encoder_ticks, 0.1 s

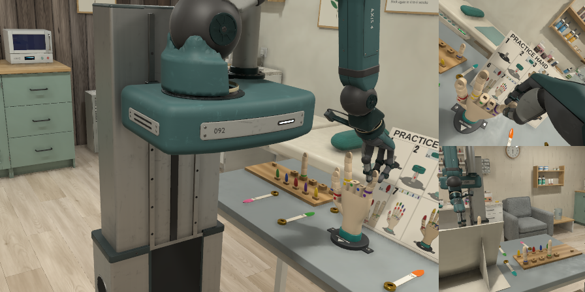R joints -88 48 120 -25 3, 58 500 202, -4 0 -100, 8 100 0, 7, tips 14 36 123, 22 56 125, 4 61 125. Torso joints 870. Base. Camera 676 -380 587, -79 54 -31, 55 83 5
1044,2600,3415,1759,2087,7,14,36,123,22,56,125,4,61,125,870,0,0,2048

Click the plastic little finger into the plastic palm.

1043,2593,3416,1763,2087,0,17,54,116,20,45,120,4,54,122,870,0,0,2048
